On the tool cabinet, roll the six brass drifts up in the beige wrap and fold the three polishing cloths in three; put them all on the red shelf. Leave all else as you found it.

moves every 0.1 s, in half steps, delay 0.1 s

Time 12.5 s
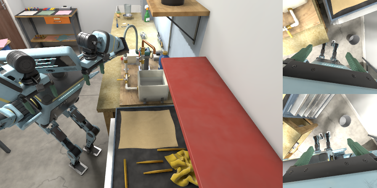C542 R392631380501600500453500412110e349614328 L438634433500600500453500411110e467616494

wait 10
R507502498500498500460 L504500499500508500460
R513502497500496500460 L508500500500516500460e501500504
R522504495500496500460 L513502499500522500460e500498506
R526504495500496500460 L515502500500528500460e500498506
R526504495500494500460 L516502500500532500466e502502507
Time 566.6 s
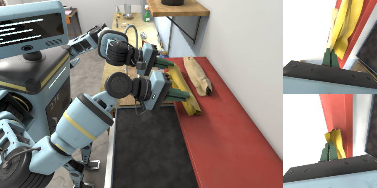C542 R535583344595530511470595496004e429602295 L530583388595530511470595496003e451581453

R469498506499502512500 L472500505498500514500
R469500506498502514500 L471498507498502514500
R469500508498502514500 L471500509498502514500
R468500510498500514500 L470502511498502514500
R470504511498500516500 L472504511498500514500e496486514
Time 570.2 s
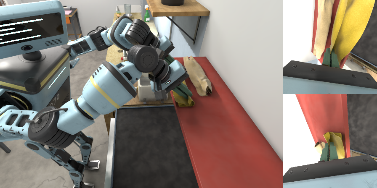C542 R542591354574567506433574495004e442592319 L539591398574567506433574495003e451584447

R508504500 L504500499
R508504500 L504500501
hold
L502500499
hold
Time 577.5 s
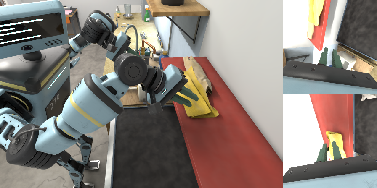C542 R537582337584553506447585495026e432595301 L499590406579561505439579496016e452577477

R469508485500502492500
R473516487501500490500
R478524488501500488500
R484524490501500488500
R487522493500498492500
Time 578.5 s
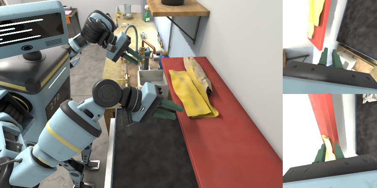C542 R528589332591541506459591497026e423604288 L499590406579561505439579496016e452577477

hold
R500500500501500498500
R504500501501500496500
R508500500500500494500
R512500501501500490500
R516502502501500488500
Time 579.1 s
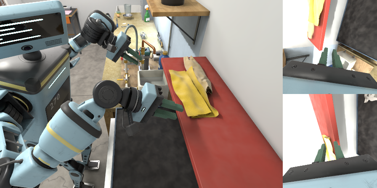C542 R529589332593537506463593497026e423605288 L499590406579561505439579496016e452577477

R518502503502500486500
R518500503502500486500
R516500502501500490500
R520500501500500492500
R528502503
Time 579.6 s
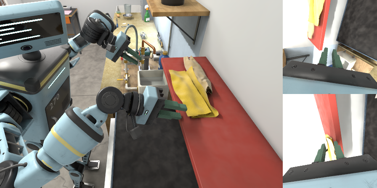C542 R532589333596527507473596498028e424608288 L498589406579561505439579496016e452577477

R534502503
R543502503
R549502503
R553504504500502492506
R557504503
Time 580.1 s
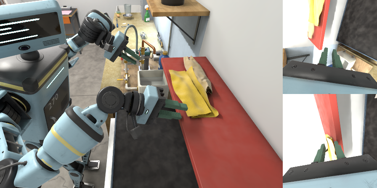C542 R532589333595530507470595498030e425607289 L497589405579561505439579496016e452577477

R559504503
R561504504
R563504504501502488500
R522510502499500502514 L522508502
hold
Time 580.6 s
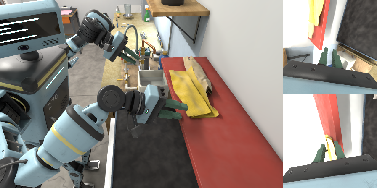C542 R532589333594532507468595497027e425606290 L496589405579561505439579496016e452577477

R524508504502500494503
hold
hold
R524510504
R522510504501500498500
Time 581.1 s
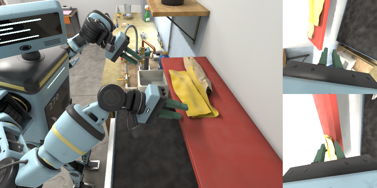C542 R532589333594532507468595497030e425606289 L498589406579561505439579496016e452577477

R518510503
hold
R516508502
R514508504
R512506503
R510506503
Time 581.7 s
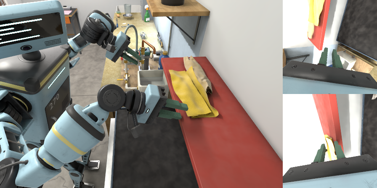C542 R532589333594532507468595497029e425606289 L499590406579561505439579496016e452577477

R508506502 L504502501
R506506502
hold
R504504501
R502504501
R500502500
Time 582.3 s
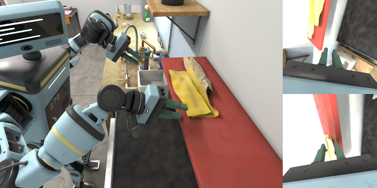C542 R532589333595532507468595497029e424607288 L499590406579561505439579496016e452577477

R498500501
R498498499
R498494499
R500494500
hold
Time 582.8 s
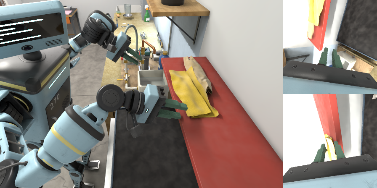C542 R532588333595532507468595497029e424606288 L499590406579561505439579496016e452577477

hold
hold
hold
hold
R501502498
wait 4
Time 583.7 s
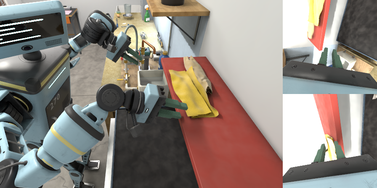C542 R532588333595532507468595497029e424606288 L499590406579561505439579496016e452577477

R502500501
R504500501
R506498502
R508498500
R508498500
hold
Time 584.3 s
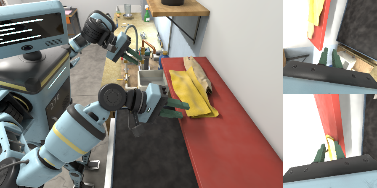C542 R534587333595532507468595497029e425606289 L499590406579561505439579496016e452577477

R502500501
R502500501
hold
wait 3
R500502500
R500504500
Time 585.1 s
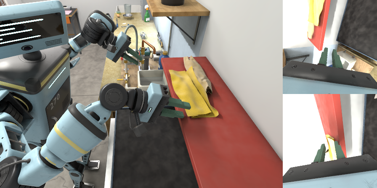C542 R534587333595532507468595497029e425606290 L499590406579561505439579496016e452577477

hold
R500504500
hold
R500504500
hold
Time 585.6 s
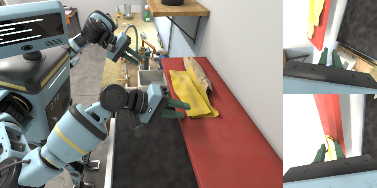C542 R534588333595532507468595498029e425606289 L499590406579561505439579496016e452577477

R501502498
R501504498
hold
R500500500
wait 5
R499500498
hold
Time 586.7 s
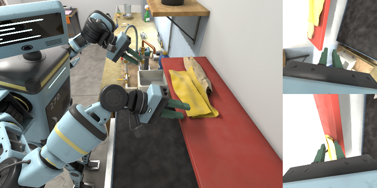C542 R534588333595532507468595498029e425606289 L499590406579561505439579496016e452577477

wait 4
R502498501
hold
hold
hold
R502500501
R506500502
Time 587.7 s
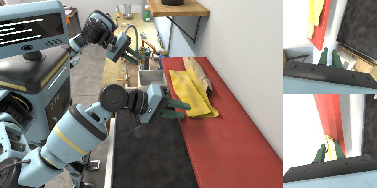C542 R534588333595532507468595497029e425606289 L499590406579561505439579496016e452577477

R508500502
R510500503
R510500503
R508500502
R508500502
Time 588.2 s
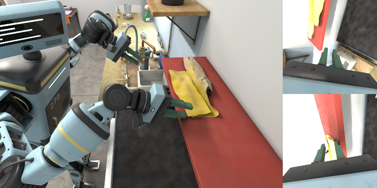C542 R536588333595532507468595498029e427606291 L499590406579561505439579496016e452577477

R508502502
R510502503
R510500501
R508500502
R508500502
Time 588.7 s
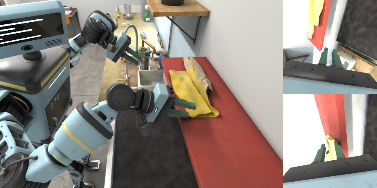C542 R539588334595532507468595498029e428606293 L499590406579561505439579496016e452577477

R506500502
hold
hold
hold
R500496500 L510500494501500498514
R498490499499500502500 L520500487
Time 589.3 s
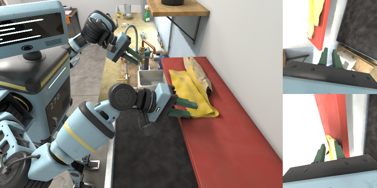C542 R539588334595532507468595497029e429606293 L500590405579561505439579496023e452577476

R498486501 L530500481499500496500
R498484501501502502500 L537500479500500494500
R501484502 L539500477502500494500
R507484504499500502500 L542498476500500494500
R513488506 L542500474500500492500
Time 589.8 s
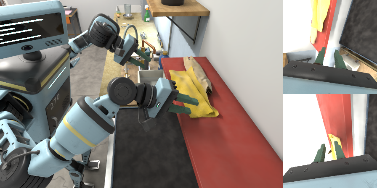C542 R540584335594534506466594498029e430603295 L510589400582557506443582496030e453579470

R517492505499500502500 L542500474500500492500
R517496505 L542500474500500494500
R517500505499500502500 L540498475500500494500
R516500502 L535498478500500494500
R514500504499500502500 L530500481500500494500
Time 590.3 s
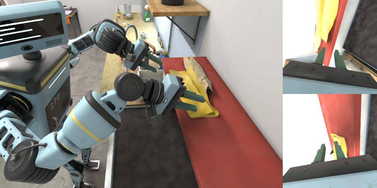C542 R544583336593535506465594497029e433601300 L521589393585552506448585496030e453581461

R510500503 L523500485
R508500502 L517500490501500496500
R503500503
hold
R500500500
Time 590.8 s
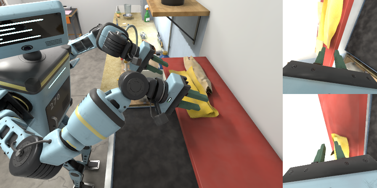C542 R546583336593536506464593497029e435601301 L524589391586550506450587497030e453582457

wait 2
L505500497
L509500496
L511500497
L511500497500502500500
L511500497
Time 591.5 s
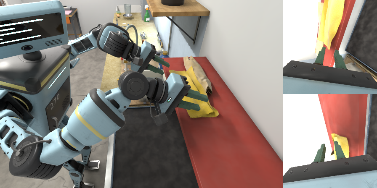C542 R546583336593536506464593497029e435601301 L526589390586550506450587496030e453583456

L511500497
L511500497
L511500499
L510500501
L510500501
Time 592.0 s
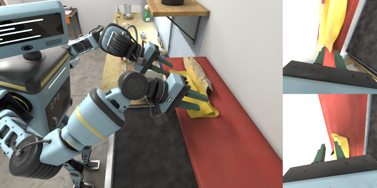C542 R546583336593536506464593497029e435601301 L529589389586550506450587497030e453584454

L513500499
L513500499
L513500499
L510500501
L510500501
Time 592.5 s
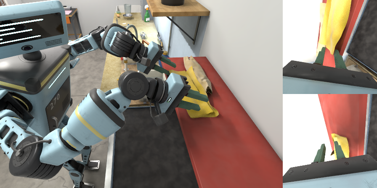C542 R546583336593536506464593497029e435601301 L533589389586550506450587497030e452585452

L510500501
L508500500
hold
hold
hold
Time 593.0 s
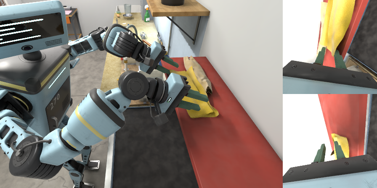C542 R546583336593536506464593497029e435601301 L534589389586550506450587497030e452585451

hold
L500500500500500500470
hold
hold
hold
hold
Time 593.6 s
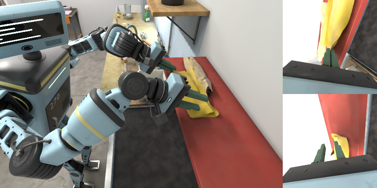C542 R546583336593536506464593497029e435601301 L534589389587550506450587497002e452585451

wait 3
R500502500
R500504500
R500506500
R500506500
R499508502
R499508502
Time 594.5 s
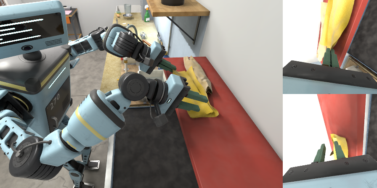C542 R546584336593536506464593497029e434602301 L534589389587550506450587497002e452585451

R500508500
R500506500
R499506502
R501508502
R502508501
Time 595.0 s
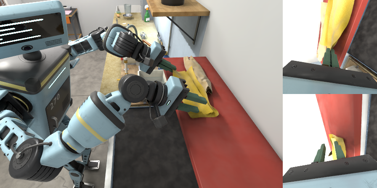C542 R546586337593536506464593497029e434603300 L534589389587550506450587497002e452585451

R500508500
R500506500
R500506500
R499506502
R499508502
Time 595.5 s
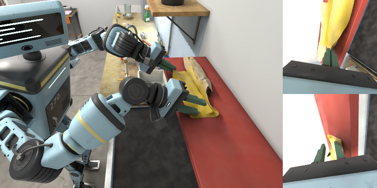C542 R546588337593536506464593497029e434604300 L534589389587550506450587497002e452585451

R500500500
hold
hold
hold
hold
hold
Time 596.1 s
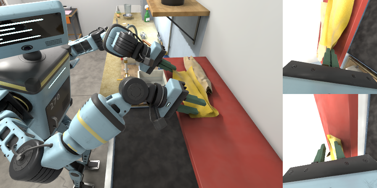C542 R546588337593536506464593497029e434603300 L534589390586550506450587497002e452585451

hold
R496502499
R492502500
R488500499
R486502498
R486502498
R488502499
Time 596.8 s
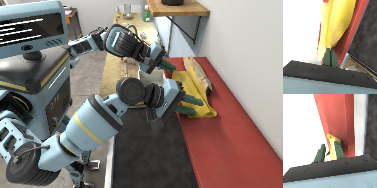C542 R543588337593536506465593497029e432604298 L534589390587550506450587497002e452585451

R488502499
R486502498
R486502498
R486500498
R488502499
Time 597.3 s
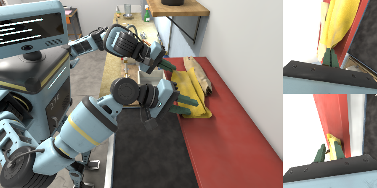C542 R540588337593536506465593497029e430604295 L534589390587550506450587497002e452585451

R488502499
R485500500
R485500500
R488502499
R488502499
